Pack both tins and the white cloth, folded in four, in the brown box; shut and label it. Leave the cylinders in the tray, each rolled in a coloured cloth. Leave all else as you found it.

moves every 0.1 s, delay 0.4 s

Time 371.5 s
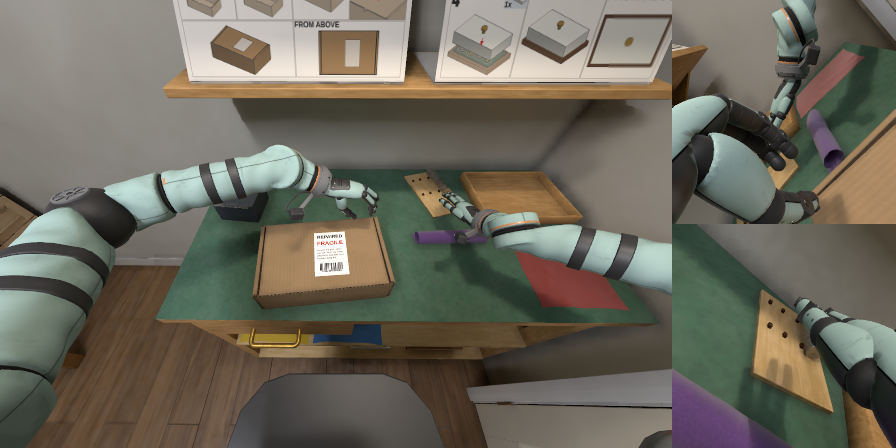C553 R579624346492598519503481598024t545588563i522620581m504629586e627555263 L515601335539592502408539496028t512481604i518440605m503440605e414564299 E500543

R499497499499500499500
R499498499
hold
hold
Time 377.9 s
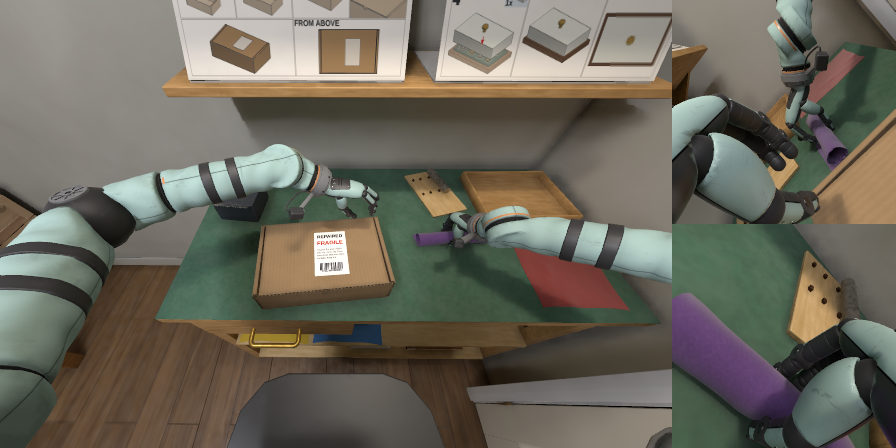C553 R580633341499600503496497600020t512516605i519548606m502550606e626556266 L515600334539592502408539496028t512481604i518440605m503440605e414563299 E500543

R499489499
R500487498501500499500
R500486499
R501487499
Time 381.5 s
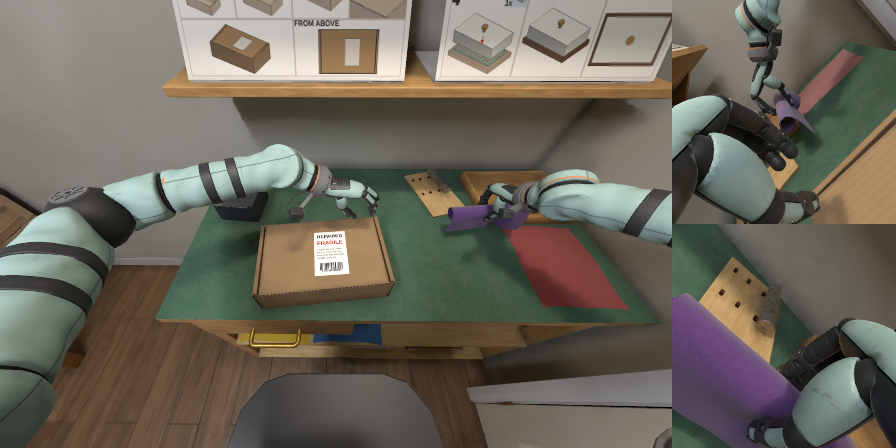C553 R601613349500599510498490599020t512516605i517549606m505549606e629544258 L515600334539592502408539496028t512481604i518440605m503440605e414563299 E500543

R523497512501501499500e496501509
R523496512
R522497512
R522497511501501500500
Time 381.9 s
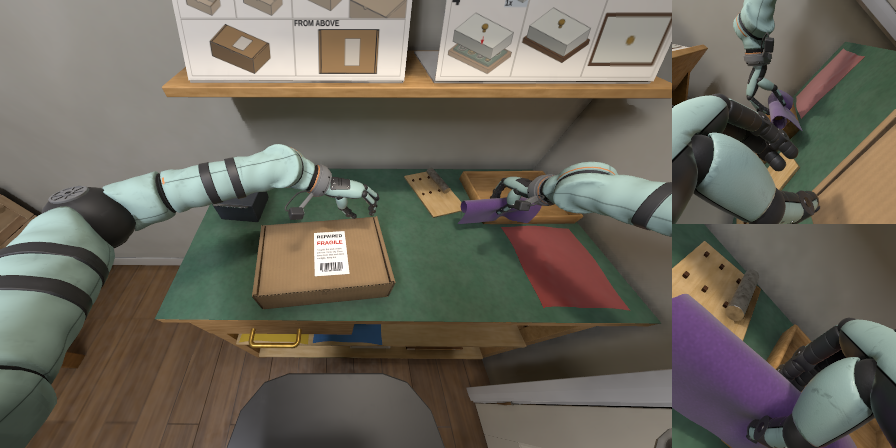C553 R611613355500599512498488599020t512516605i517549606m505549606e628545260 L515600334539592502408539496028t512481604i518440605m503440605e414563299 E500543

R522497511
R523497511
R521497511501500499500
R519497510
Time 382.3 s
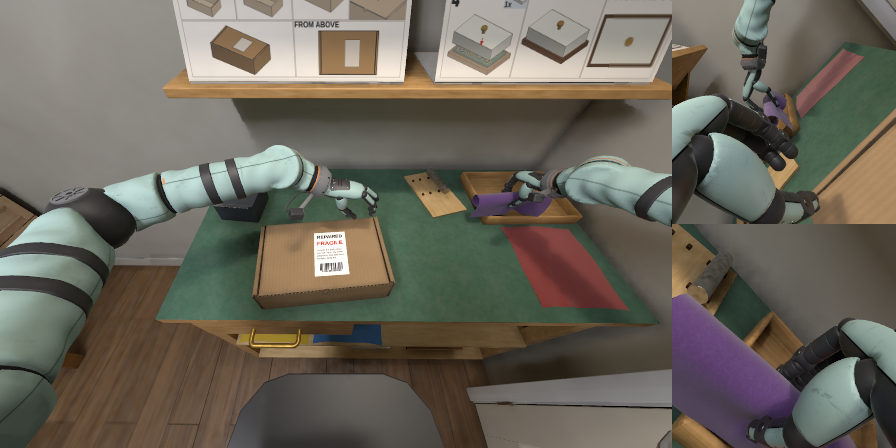C553 R622613361500599512499488599020t512516605i517549606m505549606e627547263 L515601335539592502408539496028t512481604i518440605m503440605e414564299 E500543

R515497508
R510497505501501500500
hold
R500497499
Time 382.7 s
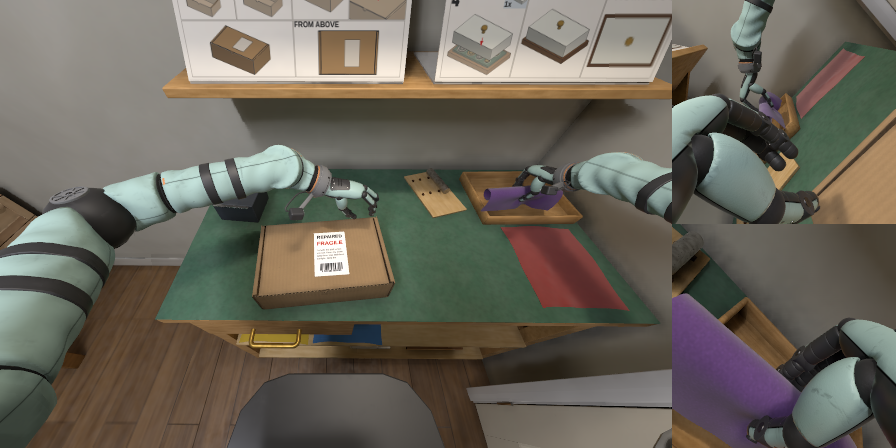C553 R631613366500599513499487599020t512516605i517549606m505549606e625552267 L515601335539592502408539496028t512481604i518440605m503440605e414564299 E500543

hold
hold
hold
hold
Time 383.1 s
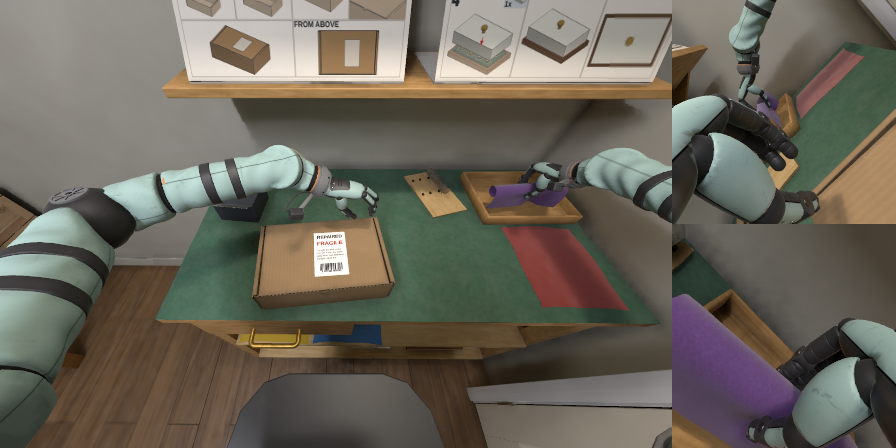C553 R634612368500599514500486599020t512516605i517549606m505549606e624553269 L515601334539592502408539496028t512481604i518440605m503440605e414564299 E500543

hold
R498497498
hold
hold
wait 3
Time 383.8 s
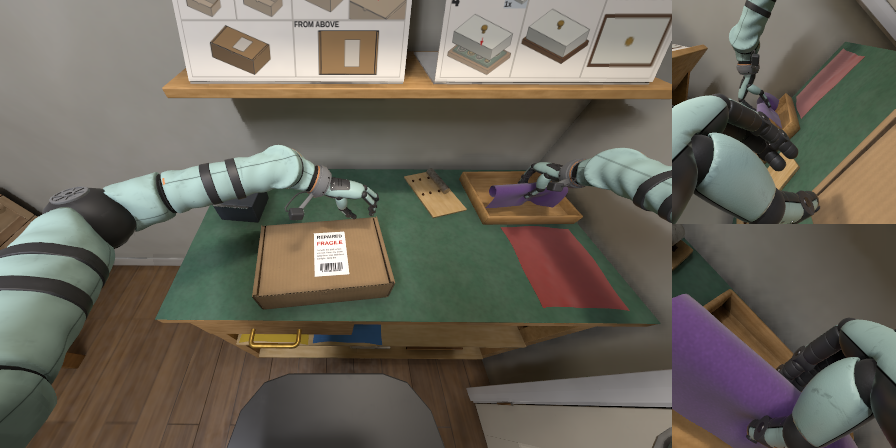C553 R634612368500599514500486599020t512516605i517549606m505549606e624553269 L515601334539592502408539496028t512481604i518440605m503440605e414564299 E500543

R499497498
R499496498
Re500501502 L499497498e500502503
Le499503504
R498497499e502505501 Le499505505
Re502505500 Le499504505
Re503507500 Le498506506
R499495498e503508500 L499496499e498506507
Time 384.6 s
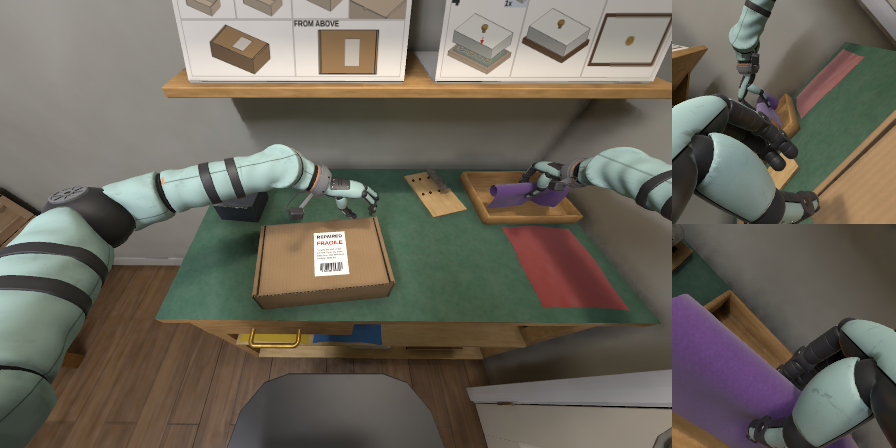C553 R634611367500599514500486599020t512516605i517549606m505549606e625552268 L515599334539592502408539496028t512481604i518440605m503440605e413563299 E500543

Re503509500 Le498507508
Re503510500 Le497508508
R499496499e503512500 Le497509509
Re503513500 Le497509509
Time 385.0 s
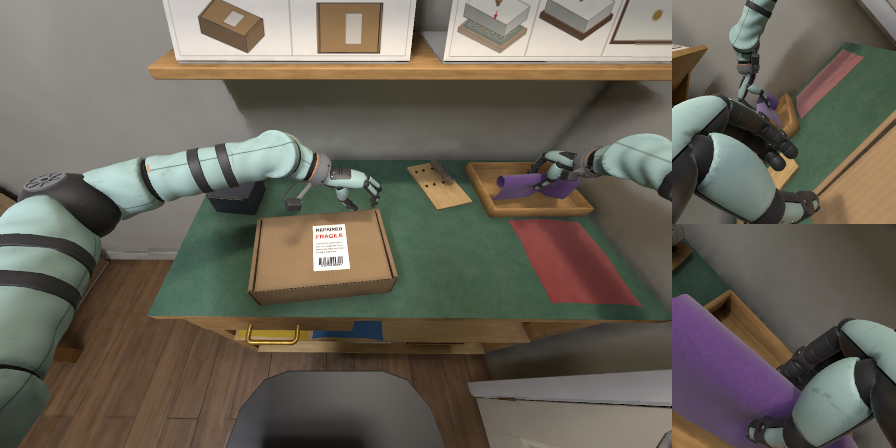C555 R634604363500599514500486599020t512516605i517549606m505549606e626547263 L515592330539592502408539496028t512481604i518440605m503440605e412558298 E500543

Re502514500 Le498510509
Re502514501 L499497498e498510509
Re502515501 Le498511509
Re501517501 Le499512509
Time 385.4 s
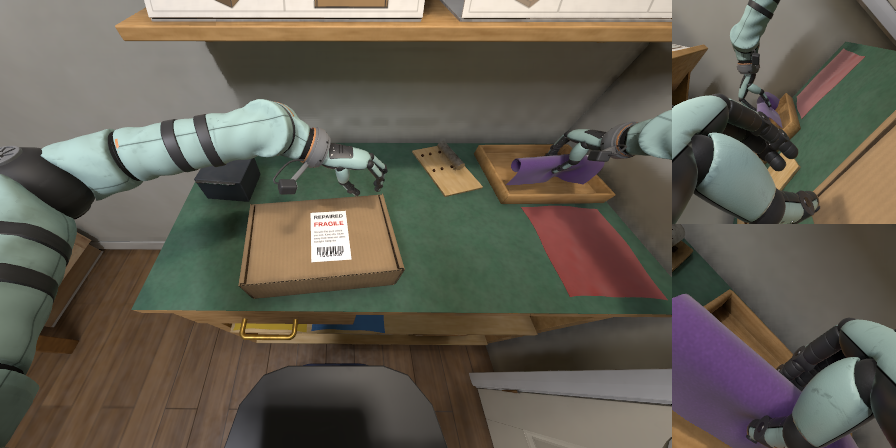C558 R634592357500599514500486599020t512516605i517549606m505549606e628540255 L515581324539592502408539496028t512481604i518440605m503440605e410549295 E500543

Re501517502 Le499512509
Re501518503 Le499513509
Re500519503 Le500513509
R498497499e500519504 Le500513509
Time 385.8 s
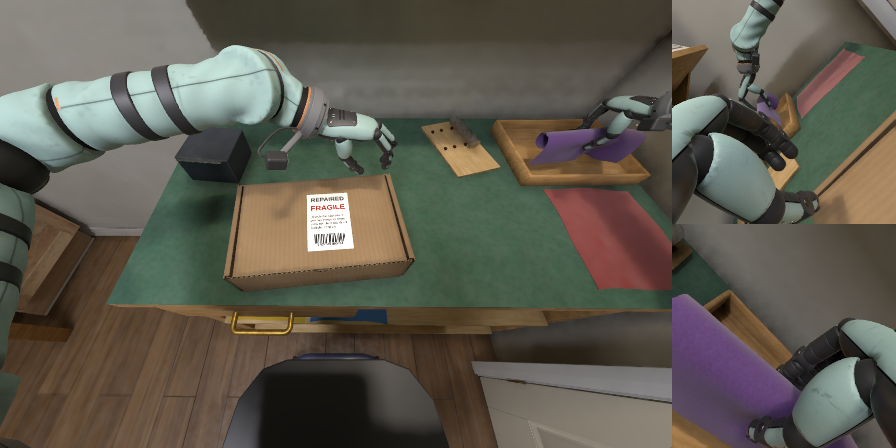C561 R635579349500599514500486599019t512516605i517548606m505549606e629533247 L516567316539592502408539497028t512481604i518440605m503440605e409540291 E500543

Re500518504 L499499498e501513508
R499498499e500516505 Le501512507
Re500515505 L499499498e501511507
R499499498e500514506 Le502511506
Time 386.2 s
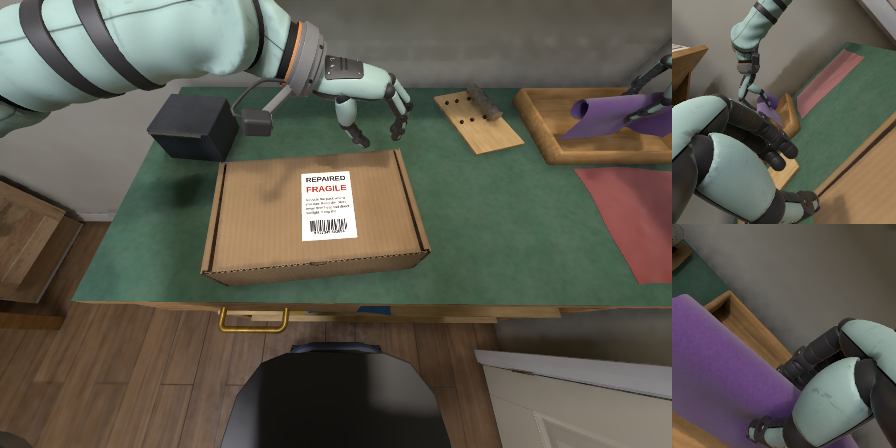C565 R635565342500599514500486599019t512516605i517548606m505549606e630527239 L516554309539592502408539497028t512481604i518440605m503440605e408531287 E500543

R499499499e500511505 Le502509505
Re499509506 L499500499e502507504
R499500499 Le502507504
R499499499
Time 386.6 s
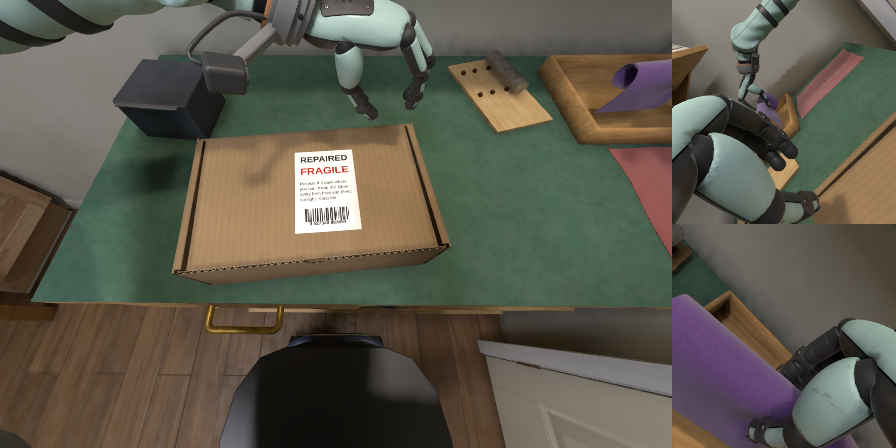C568 R635555336500599514500486599019t512516605i517548606m505549606e630522233 L516543303539592502408539497028t512481604i518440605m503440605e408524284 E500543

hold
hold
hold
hold
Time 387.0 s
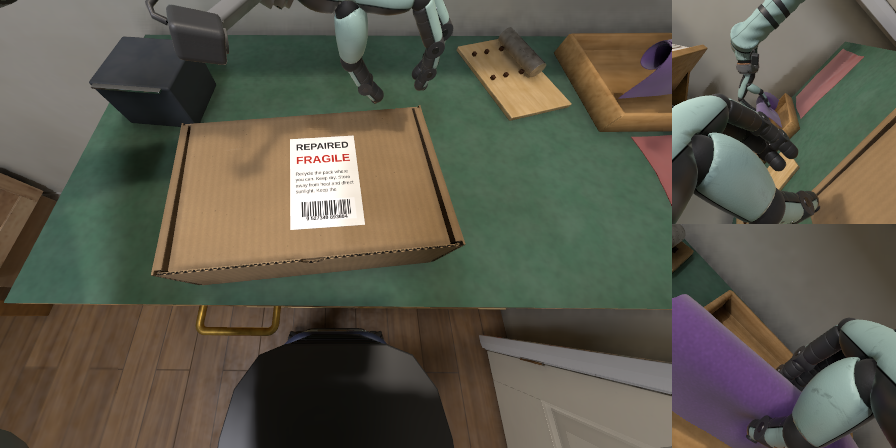C569 R635551333500599514501486599019t512516605i517548606m505549606e630520231 L516539300539592501408539497028t512481604i518440605m503440605e408522282 E500543

hold
hold
hold
hold
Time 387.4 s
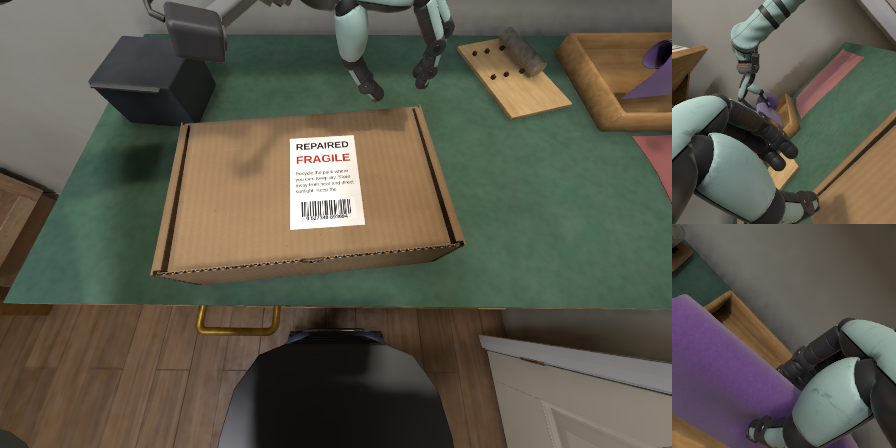C569 R635551333500599514501486599019t512516605i517548606m505549606e630520231 L516540300539592502408539497028t512481604i518440605m503440605e408522282 E500543

hold
hold
hold
hold
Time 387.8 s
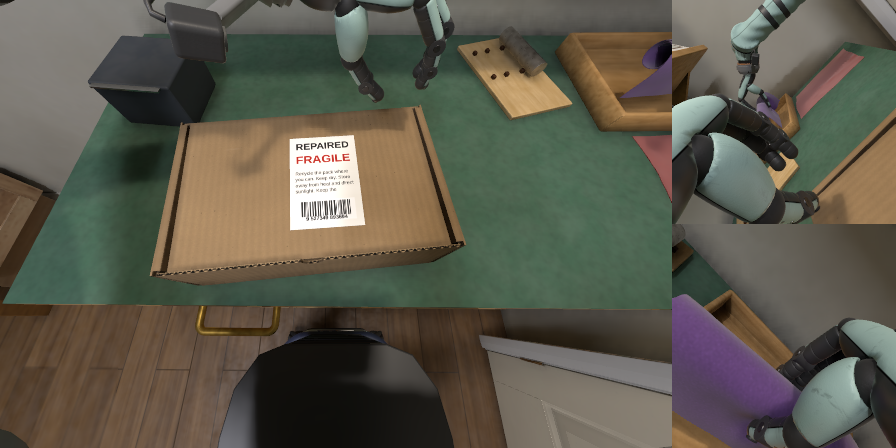C569 R635551333500599514501486599019t512516605i517548606m505549606e630520231 L516540300539592501408539497028t512481604i518440605m503440605e408522282 E500543

hold
E491495
E466483
E433466
E401450
E381440
E377438
E390445
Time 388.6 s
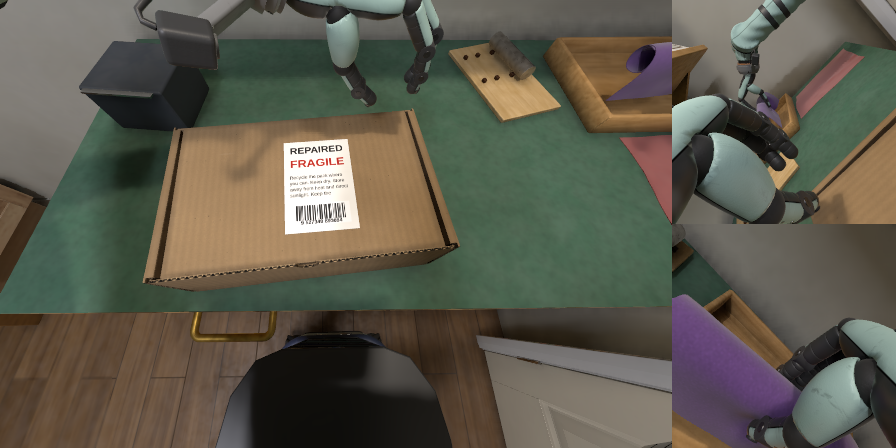C567 R627552342499599514493486599019t512516605i517548606m505549606e629521240 L510540301539592504408539490028t512481604i518440605m503440605e404523275 E495541

E419460
hold
hold
hold
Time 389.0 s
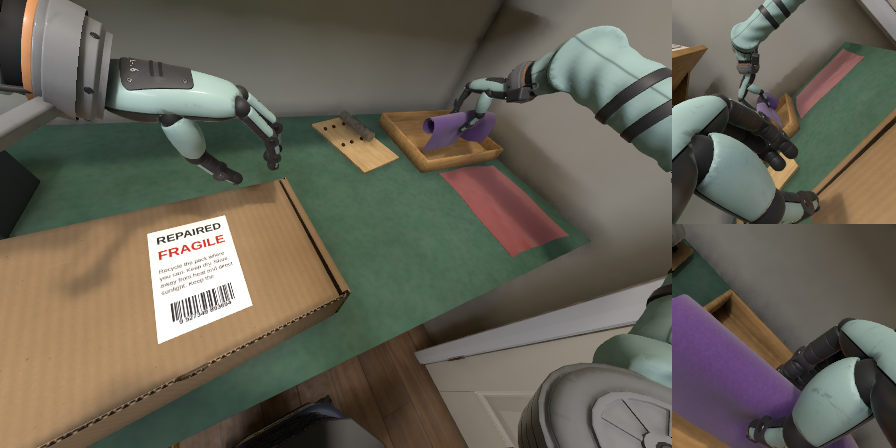C547 R563558383493599512450486585019t512516605i517548606m505549606e611527293 L477546294533592521423539450028t512481604i518440605m503440605e394529223 E467526

hold
hold
hold
hold
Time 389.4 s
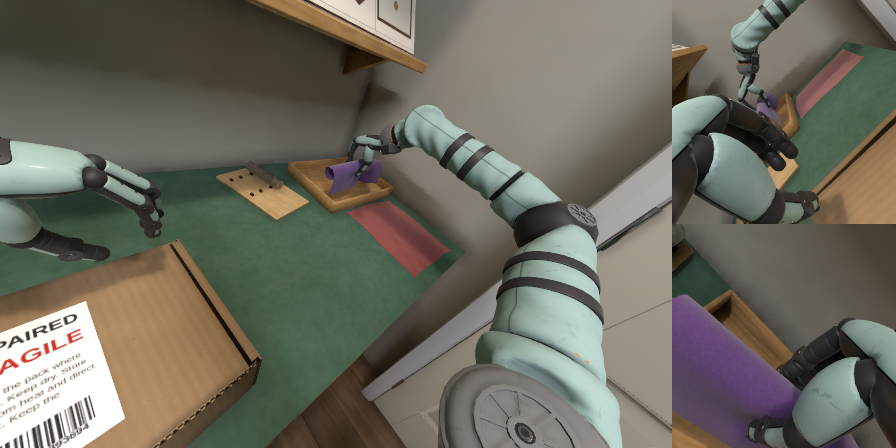C537 R529561392491599510433486573019t512516605i517548606m505548606e595530314 L465550287528592528435539435028t512481604i518440605m503440605e398532200 E454520

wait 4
R498498503
R496498509
R494499514501499500500
R493499517
R493499518501500501500
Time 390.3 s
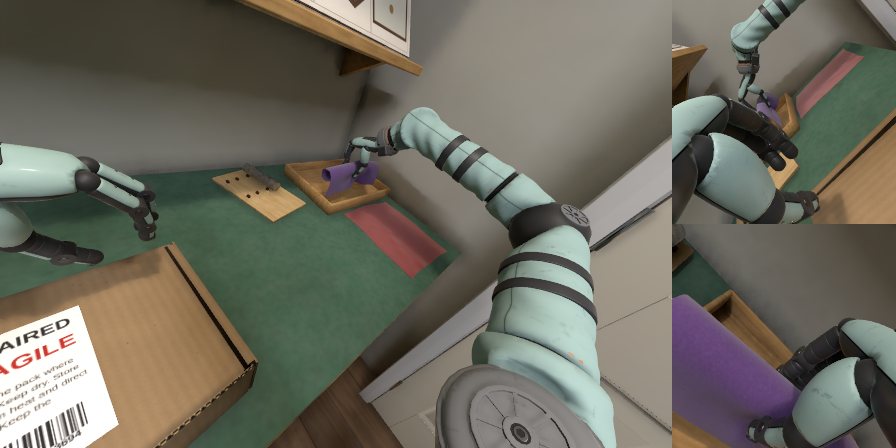C537 R529561393491599510433486573019t512516605i517548606m505548606e594530315 L464550287527592528435539435028t512481604i518440605m503440605e398532200 E454520

R493499518502500501500
R493498519
R493498519502500501500
R493500518
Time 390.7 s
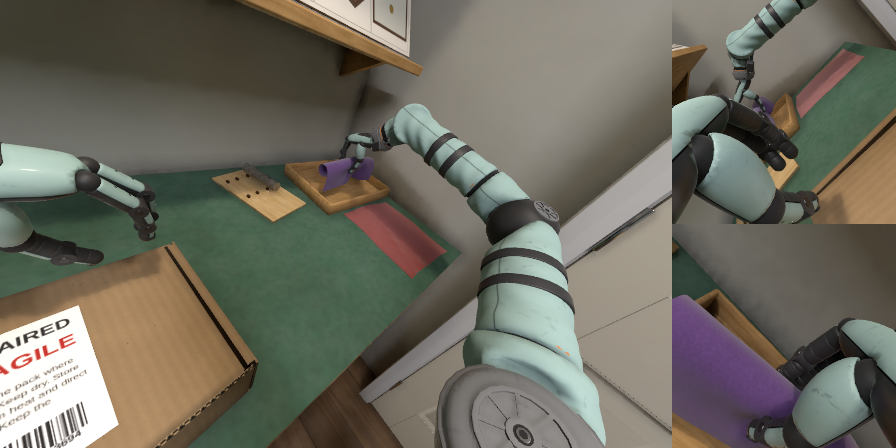C537 R526562401490599510432485572019t512516605i517548606m505548606e588534320 L464550287527592528435539435028t512481604i518440605m503440605e398532200 E454520

R493501517
R492502517502501501500
R491503516
R491505514502500501500
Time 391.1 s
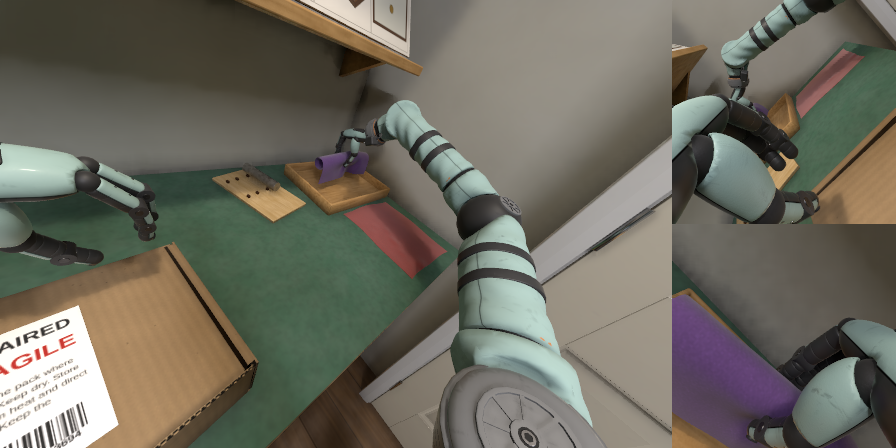C537 R523562410488599512432484571019t512516605i517548606m505548606e578538325 L464550287527592528435539435028t512481604i518440605m503440605e398532200 E454520

R492505512503500501500
R494503509
R496501505
R498500501
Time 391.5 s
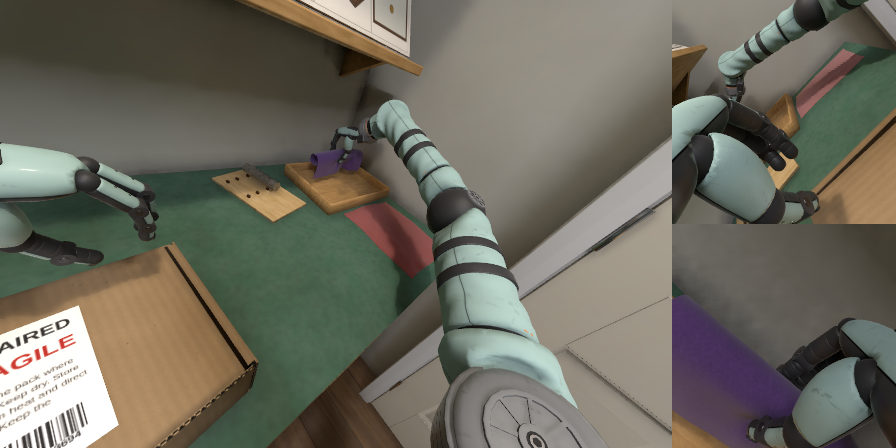C537 R519565418487598513432481571019t512516605i517548606m505548606e565541329 L465550287527592528435539435028t512481604i518440605m503440605e398532199 E454520

hold
hold
hold
hold
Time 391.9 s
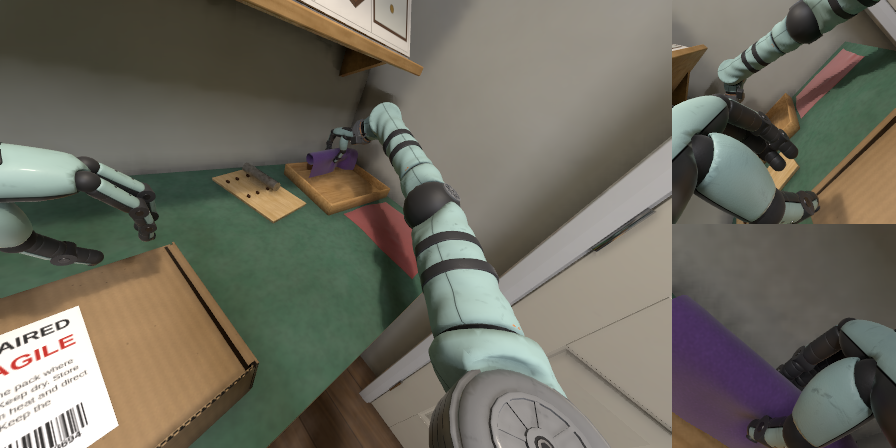C537 R517567422486598515432480571019t512516605i517548606m505548606e557541330 L465550287527592528435539435028t512481604i518440605m503440605e398532199 E454520

hold
R500498495
R500498494
hold
R500497496500500501500
hold
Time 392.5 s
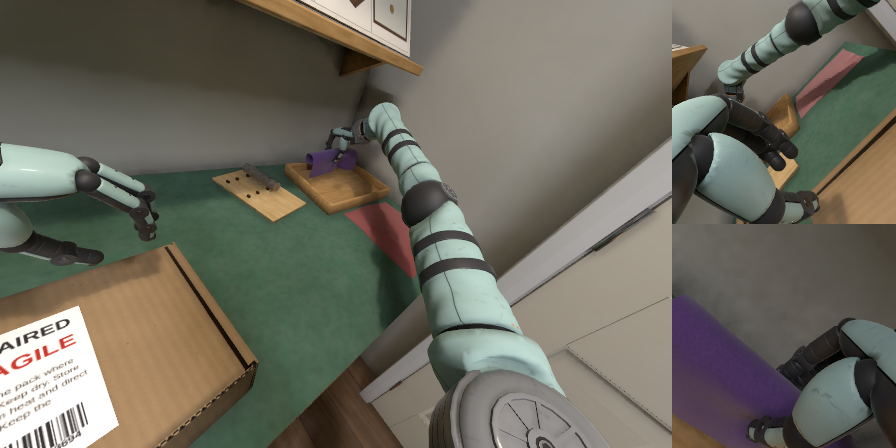C537 R517567422487598515433480571019t512516605i517548606m505548606e558541330 L465550287527592528435539435028t512481604i518440605m503440605e398532199 E454520

hold
hold
hold
hold
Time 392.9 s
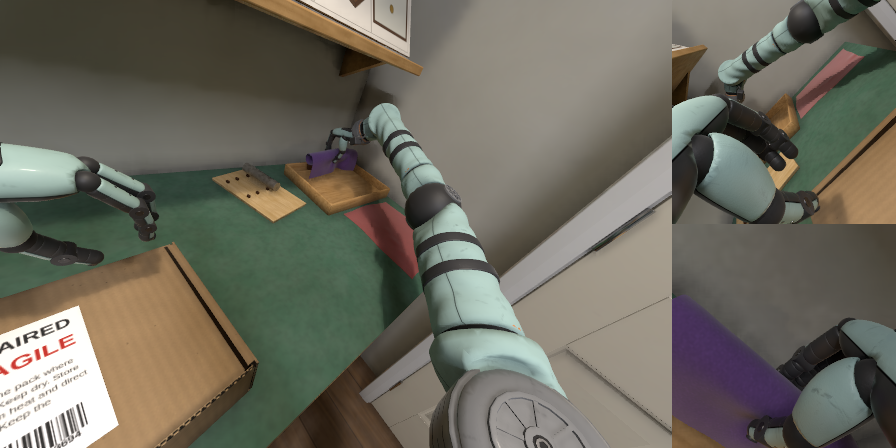C537 R517567421486598515433479571019t512516605i517548606m505548606e559542330 L465550287527592528435539435028t512481604i518440605m503440605e398532199 E454520

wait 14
R501499496
R502501496
R502503495
R502504494
R503503494
R504503494
R504502493
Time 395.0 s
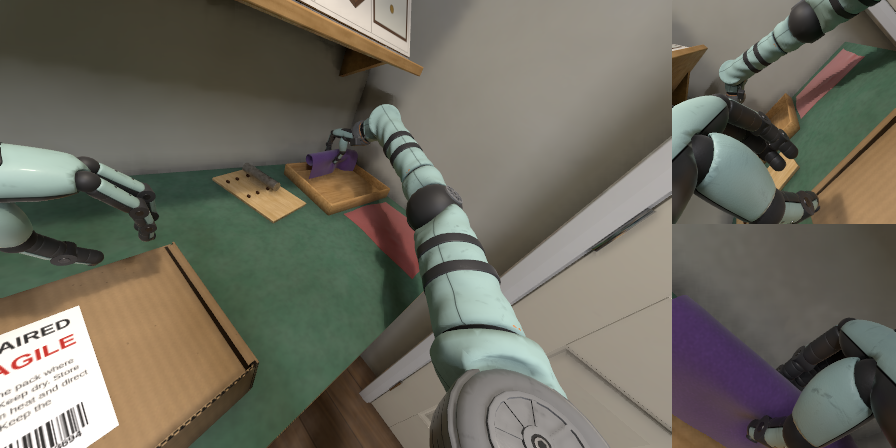C537 R517568421486598515433479571019t512516605i517548606m505548606e561543330 L465550287527592528435539435028t512481604i518440605m503440605e398532199 E454520

R504502493
R504502493
R504502493e505499500
R504502493499500499500
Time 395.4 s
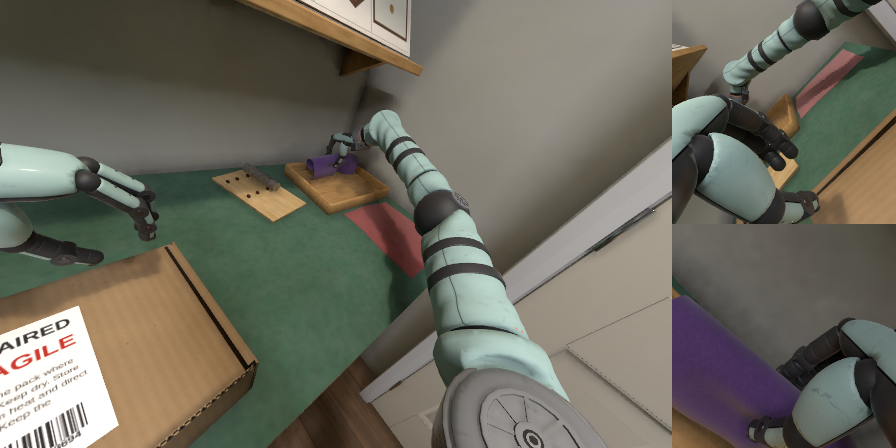C537 R518571420486598515433479571019t512516605i517548606m505548606e566544329 L465550287527592528435539435028t512481604i518440605m503440605e398532199 E454520

R504501493
R504502493
R505502494499500499500
R504502494498500498500
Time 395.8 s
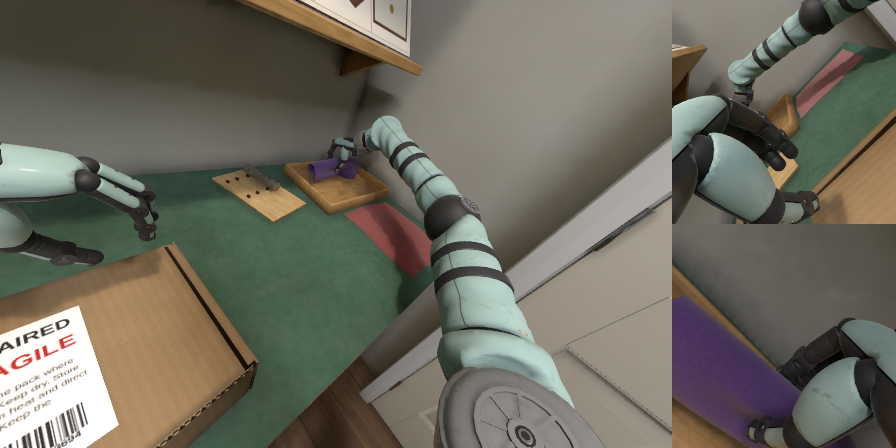C537 R520573418486598515433480571019t512517605i517548606m505548606e571543328 L465550287527592528435539435028t512481604i518440605m503440605e398532199 E454520

R503502494498500498500
R504502494498500498500
R504502494498500498500
R503502495497500497500
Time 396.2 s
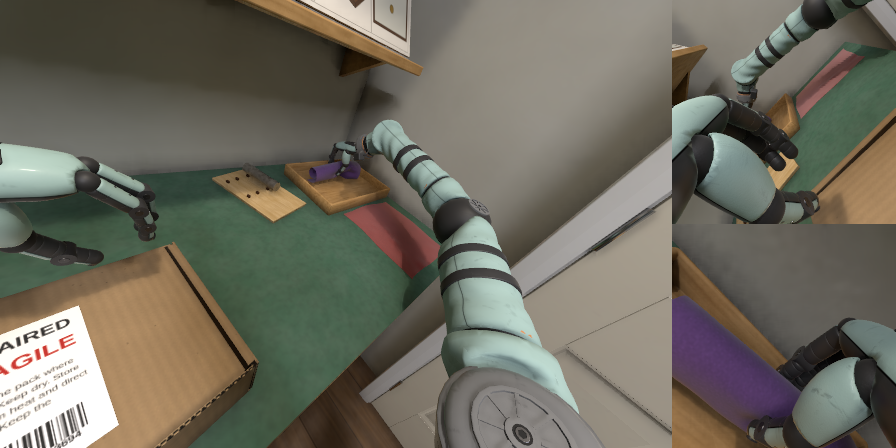C537 R522575416488598513433482572019t512517605i517548606m505548606e574543327 L465550287527592528435539435028t512481604i518440605m503440605e398532199 E454520

R502502495497500497500
R502501496498500498500 L500498499
R502500497498500498500
hold
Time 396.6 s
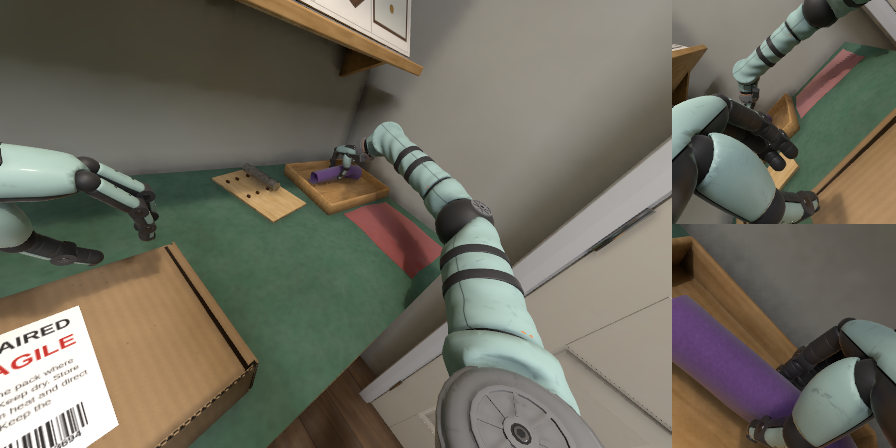C537 R524577414491599510432486572019t512517605i517548606m505548606e574543327 L465550287527592528435539435028t512481604i518440605m503440605e398532199 E454520

hold
hold
hold
hold
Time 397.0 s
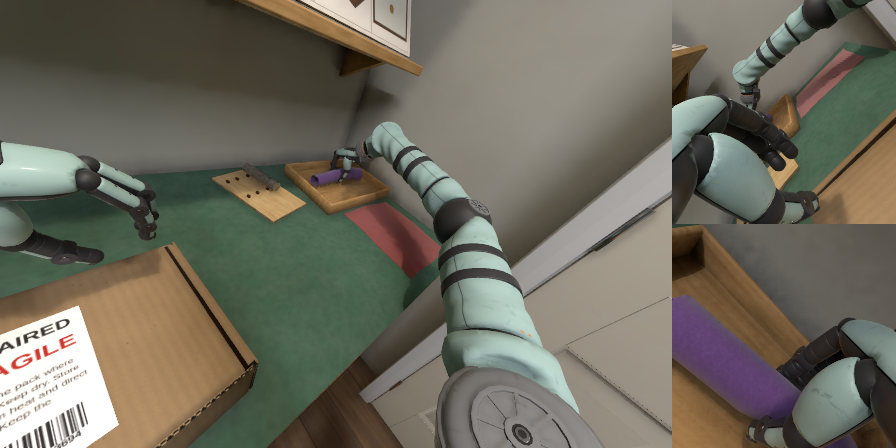C537 R524578413494600506432491572019t512517605i517548606m505548606e573543327 L465550287527592528435539435028t512481604i518440605m503440605e398532200 E454520

R499498499
hold
hold
hold
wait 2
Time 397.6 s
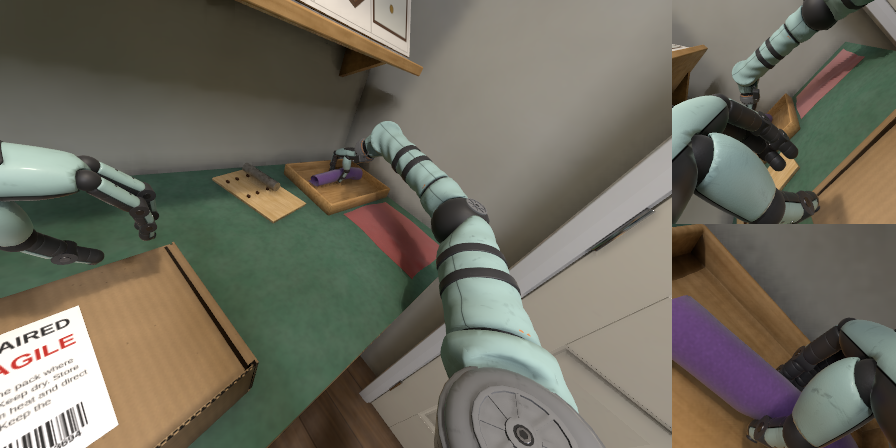C537 R524578413494600506432492573019t512517605i517548606m505548606e573544328 L465550287527592528435539435028t512481604i518440605m503440605e398532200 E454520

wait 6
R501498498
R501499498499500499500
R500500498498500498500
hold
R499500498499500499500t503530491
R500500498499500499500
R500500498499500499500
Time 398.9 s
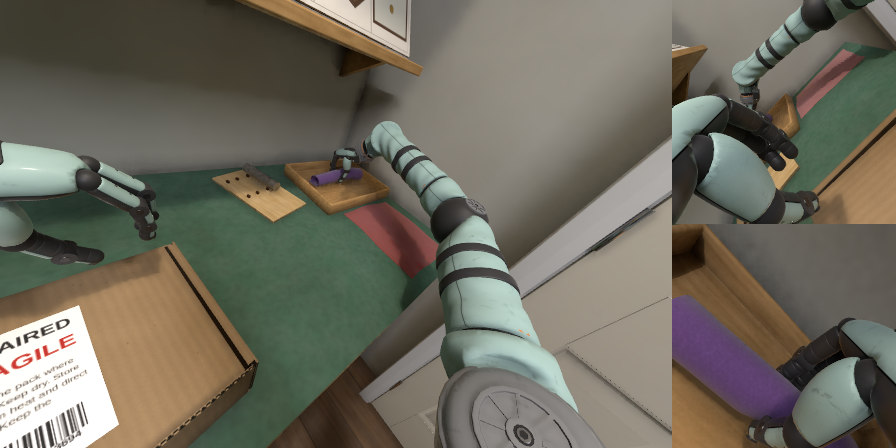C537 R524579413495600505431493573019t512517605i517548606m505548606e571544328 L465550287527592528435539435028t512481604i518440605m503440605e398532200 E454520

R500500498
R500500498
hold
R500499498
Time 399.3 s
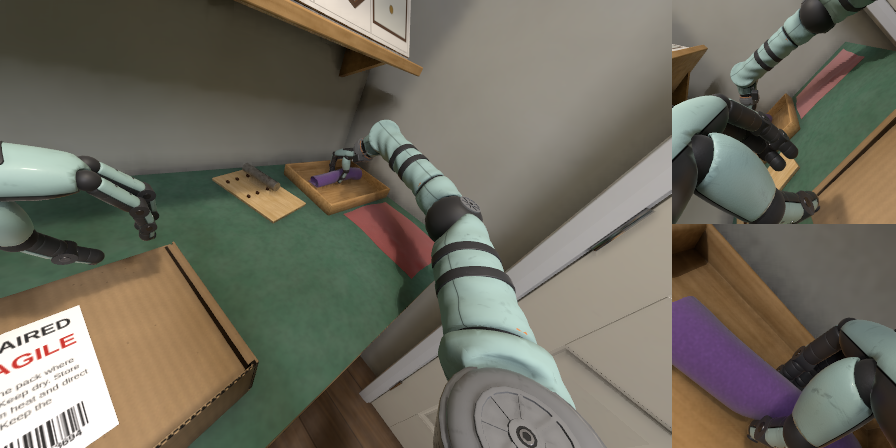C537 R524580414497600503431496573018t512517605i517548606m505548606e570544329 L465550287527592528435539435028t512481604i518440605m503440605e398532200 E454520

R500500498
hold
R500501498
R500498498
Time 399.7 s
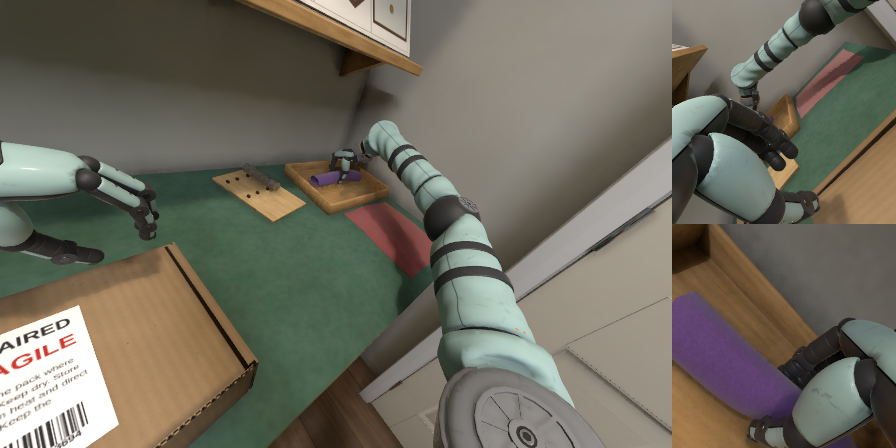C537 R524580414497600503431496573018t512517605i517548606m505548606e569544329 L465550287527592528435539435028t512481604i518440605m503440605e398532200 E454520

hold
hold
hold
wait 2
Rt503528492i500482493m499491496
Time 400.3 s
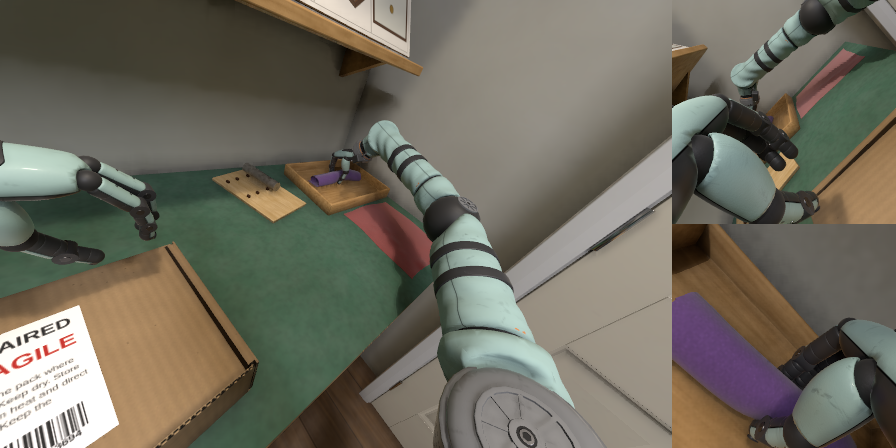C537 R524580414497600503431496573018t511517605i517548606m505548606e569544329 L465550287527592528435539435028t512481604i518440605m503440605e398532200 E454520

Rt502521495i500491496m499497497
Rt502510499i502503499m499505499
Rt501506500i503507500m500507500
Rt501506500i501506499m500506500
Rt501506500i502504499m500504500
Rt501503500i502505499m500505499
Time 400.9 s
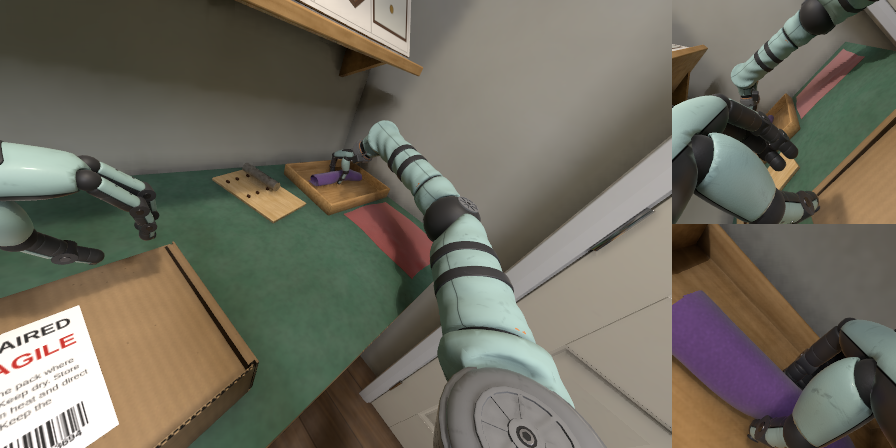C537 R524580414497600503431496573019t512518605i516550606m503550606e569544329 L465550287527592528435539435028t512481604i518440605m503440605e398532200 E454520

Rt501502499i502504499m500505499
hold
Ri500499500m500501500
Rt501497500i499501501
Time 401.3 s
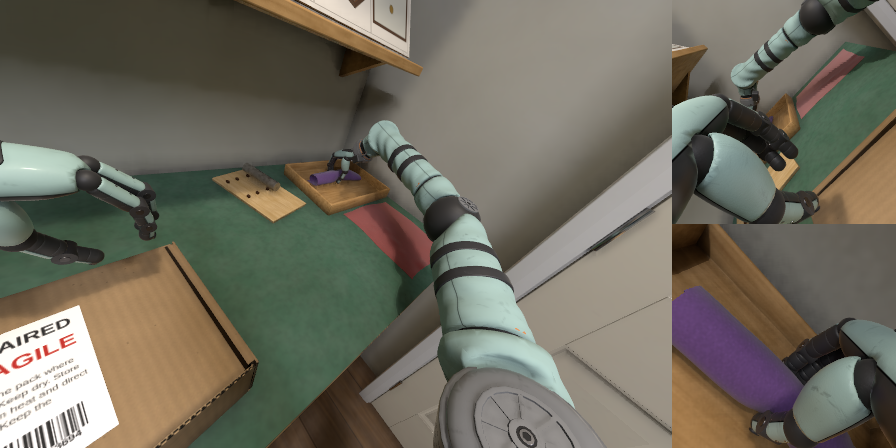C537 R524580414498600503431496573023t512522605i518558605m503557606e569544329 L465550287527592528435539435028t512481604i518440605m503440605e398532200 E454520

Rt501496500
Rt501492500i499504500m500503500
R501497497t500493500i500503500
Rt499494500i500504500m500505500
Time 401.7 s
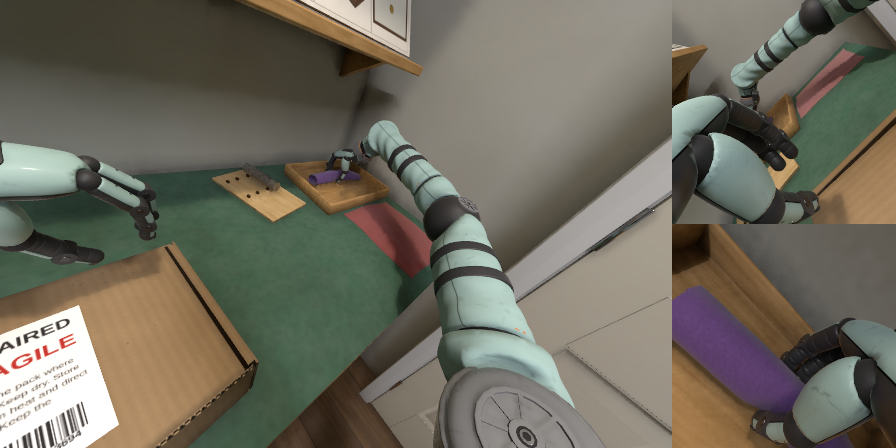C537 R524580413497600503431496573025t513522604i519560605m503560605e569544329 L465550287527592528435539435028t512481604i518440605m503440605e398532200 E454520

R501498497t499495500i500504500m500505500
R502498496t499496500i500505500m500505500
R502498496t500495500i500505500m500505500
Ri500504500m500504500
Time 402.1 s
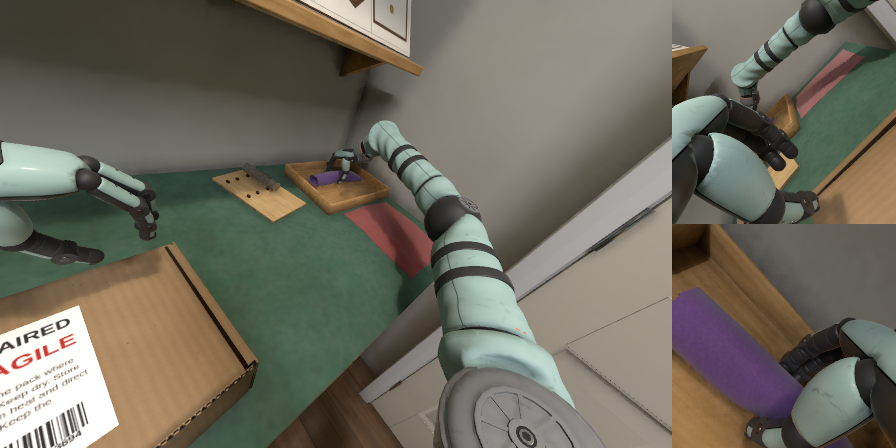C537 R524580413497600503431496573036t513515604i518564605m503563605e570544328 L465550287527592528435539435028t512481604i518440605m503440605e398532200 E454520

R500497497
hold
hold
hold
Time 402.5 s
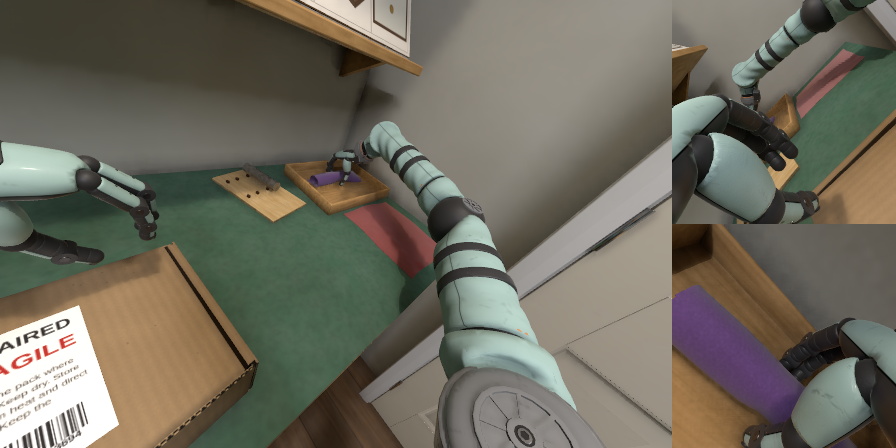C537 R525580413498600503431496573047t513510604i518569605m503569605e571544328 L465550287527592528435539435028t512481604i518440605m503440605e398532200 E454520

R501494498t500498500i500502500m500501500
R501489498m500502500
R500484497t500497500i500502500
R500482497m500502500
R501481496i500501500
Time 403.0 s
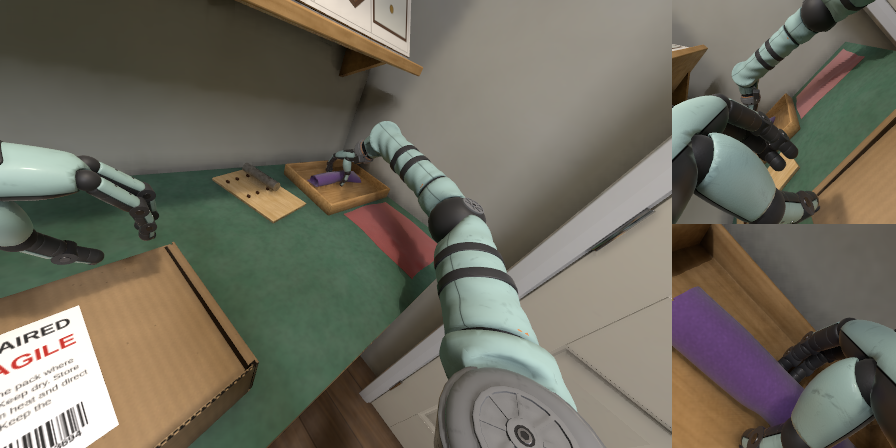C537 R525580413498600503431496573049t513509604i518570605m503570605e571544328 L465550287527592528435539435028t512481604i518440605m503440605e398532200 E454520

R501481495i500501500
R502482492
R503484489501500501500
R503486488
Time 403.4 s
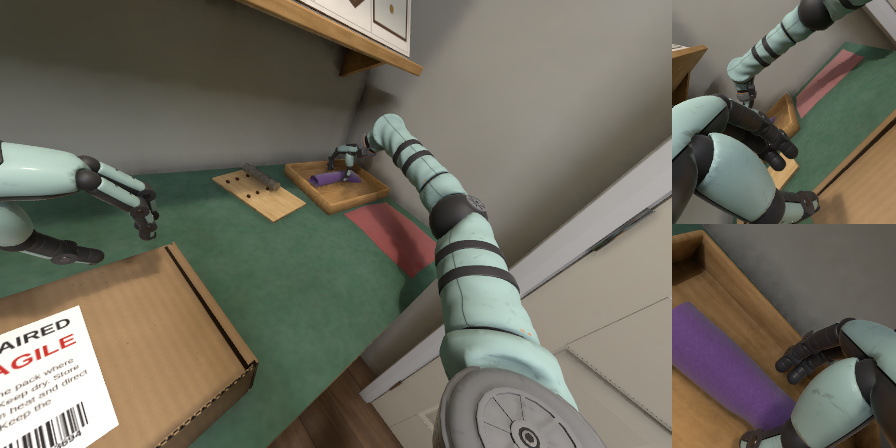C537 R525574412497600503431496573053t513506604i518572605m503572605e571541328 L465550287527592528435539435028t512481604i518440605m503440605e398532200 E454520

R503488488501500501500
R502491490
R502493492501500501500
R501495495
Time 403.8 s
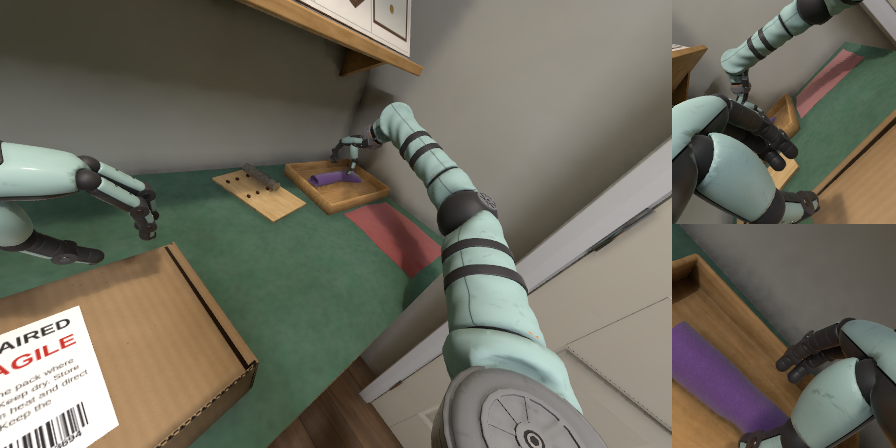C537 R526567409497600504432495573054t513506604i518573605m503573605e576538326 L465550287527592528435539435028t512481604i518440605m503440605e398532200 E454520

hold
hold
hold
R502498492t500498500i500502500m500502500
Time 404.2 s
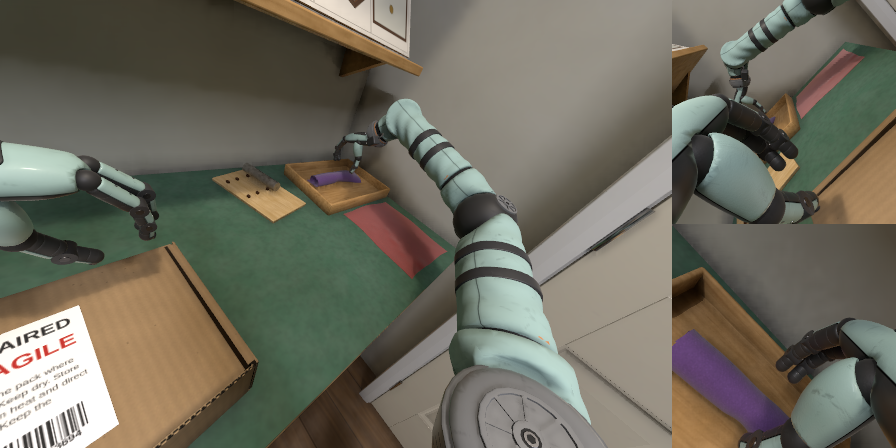C537 R527564406496600505432493573054t513506604i518573605m503573605e580537324 L465550287527592528435539435028t512481604i518440605m503440605e398532200 E454520

R504498485500500499500
R507497479499500499500t500495500i500505500m500505500
R509497475t500498500i500502500m500502500
R510498473t500494500i500506500m500506500
